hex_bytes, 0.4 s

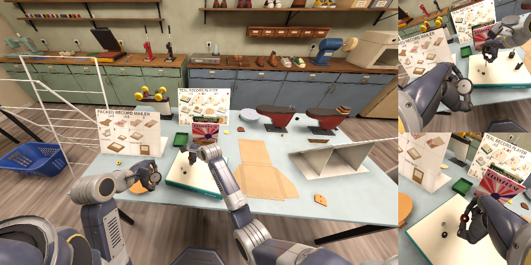R -49 602 427, -34 94 -3, -9 0 100, 10, tips 18 29 106, 18 64 108, 6 45 62, -10 43 56, -22 42 51. L -172 501 262, 37 93 5, 12 0 -99, 27, tips 16 -18 107, 16 -75 108, 6 -45 62, -10 -43 56, -22 -42 51. Base. Camera 737, 0 69 73, 100 0 0

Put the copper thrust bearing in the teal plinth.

7DF7FC83B800800800FFF8008008008008008008008008008008008008008008008038057FF800800800E21800800800800800800800800800800800800800800800800800800
